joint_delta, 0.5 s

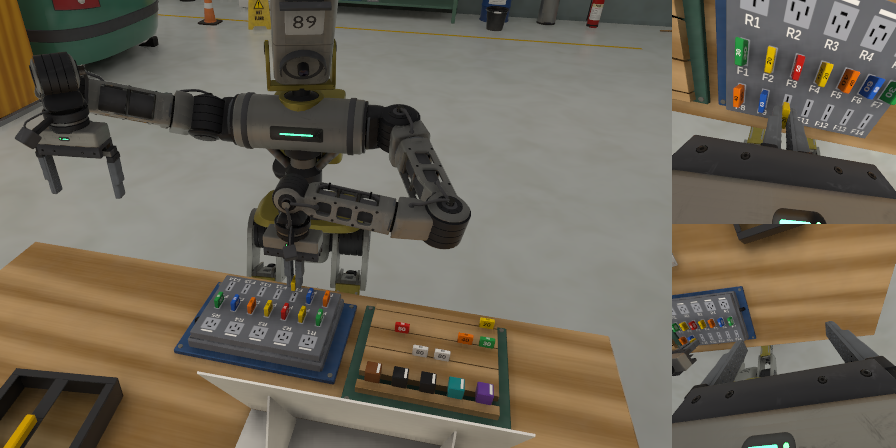R joints 128 62 -99 96 -69 111 -143, 400 -330 315, 0 0 -100, 0 -100 0, 110. L joints 77 22 -82 117 81 -98 87, 332 31 86, 0 0 -100, -10 -100 0, 8. Torso joints 425. Base. Camera 1177 208 790, -83 -9 -55, -12 99 1

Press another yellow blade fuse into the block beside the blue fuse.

L487497489495482513491492 B500500500
